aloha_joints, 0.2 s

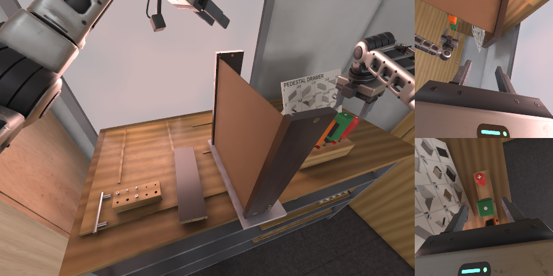R joints 82 47 -61 44 49 -94 67, 559 -559 249, 8 -36 -93, -98 -22 0, 77. L joints 96 3 -50 49 -92 71 -22, 613 -81 500, 34 -77 -54, 91 41 0, 55. Torso joints 481. Base. Camera 124 -9 541, 75 -8 -66, -10 -99 0
[1.678, 0.055, -0.869, 0.855, -1.603, 1.236, -0.389, 0.50, 1.427, 0.826, -1.059, 0.759, 0.850, -1.636, 1.177, 0.70, 0.481, 0.000, 0.000, 0.000]

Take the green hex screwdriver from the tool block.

[1.678, 0.055, -0.869, 0.855, -1.603, 1.236, -0.389, 0.50, 1.420, 0.829, -1.057, 0.768, 0.852, -1.633, 1.182, 0.70, 0.481, 0.000, 0.000, 0.000]
